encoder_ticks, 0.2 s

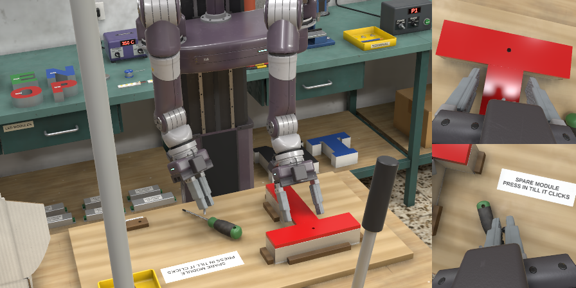R joints 12 47 47 95 -28 -38 -9, 419 -198 981, 45 20 -87, 41 -91 0, 10. L joints -28 59 49 65 35 -28 -7, 494 28 940, 57 1 -82, 1 -100 0, 76. Torso joints 964. Base. Camera 1752 -547 1854, -85 25 -46, 30 95 -5
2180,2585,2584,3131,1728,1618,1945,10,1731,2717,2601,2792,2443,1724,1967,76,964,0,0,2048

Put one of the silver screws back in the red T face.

2130,2574,2574,3132,1757,1634,1972,0,1733,2706,2603,2800,2442,1725,1967,76,964,0,0,2048
